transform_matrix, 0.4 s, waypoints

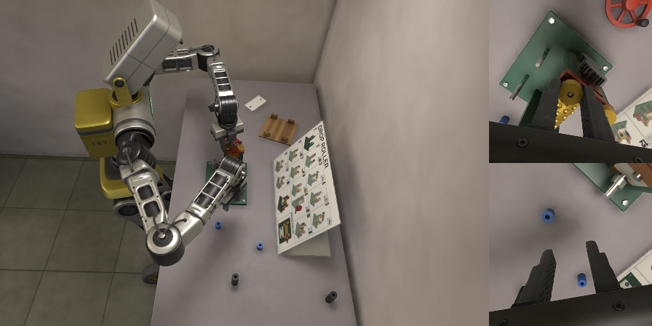R 319 -320 152, 0 0 -100, 79 62 0, 36. L 358 -86 175, 0 0 -100, 98 22 0, 24. Base. Camera 167 -875 1166, 19 56 -80, 97 -24 6
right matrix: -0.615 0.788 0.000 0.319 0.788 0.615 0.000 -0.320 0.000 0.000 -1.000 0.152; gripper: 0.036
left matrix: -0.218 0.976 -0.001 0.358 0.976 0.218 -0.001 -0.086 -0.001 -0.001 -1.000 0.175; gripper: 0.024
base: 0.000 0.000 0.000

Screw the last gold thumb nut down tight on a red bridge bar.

right matrix: -0.617 0.787 0.000 0.319 0.787 0.617 0.000 -0.320 0.000 0.000 -1.000 0.152
left matrix: -0.221 0.975 -0.001 0.358 0.975 0.221 -0.001 -0.086 -0.001 -0.002 -1.000 0.175; gripper: 0.036
